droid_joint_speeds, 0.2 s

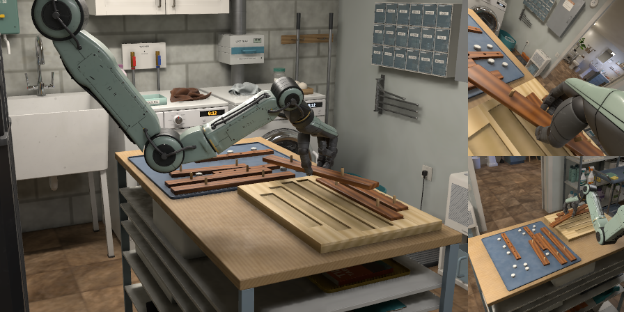R joints 12 29 92 21 -85 -30, 733 -48 97, 6 0 -100, 92 38 6, 35, tips 20 29 148, 30 83 150, 8 83 149, -13 52 68. Torso joints 681. Base. Camera 27 -1492 568, 30 92 -27, 95 -31 0

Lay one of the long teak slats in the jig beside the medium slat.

[0.20, 0.11, -0.22, -0.29, 0.24, 0.34, 0.83, 0.000, 0.000, 0.000, 0.000, 0.000, 0.000, 0.000, 0.000, 0.000, 0.000, 0.000, 0.000, 0.000, 0.000, 0.000, 0.00]
